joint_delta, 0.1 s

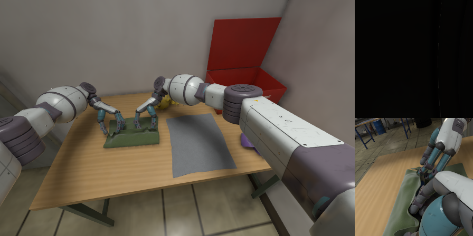R joints 98 15 -92 50 132 -81 -36, 727 44 848, -71 3 -70, 18 98 -14, 42, tips 22 30 153, 30 88 154, 6 97 155. L joints 97 23 -88 32 128 -106 -64, 748 232 847, -71 4 -70, -1 100 6, 40, tips 21 -28 153, 30 -88 154, 6 -89 154. Torso joints 460. Base. Head -12 45. Camera 206 -17 1421, 69 -15 -71, -21 -98 0

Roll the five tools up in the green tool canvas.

R501502501503500499501472t501520495i500489497m500490498 L501498500494499497497501t500501500i500500501m500500500 B500500500
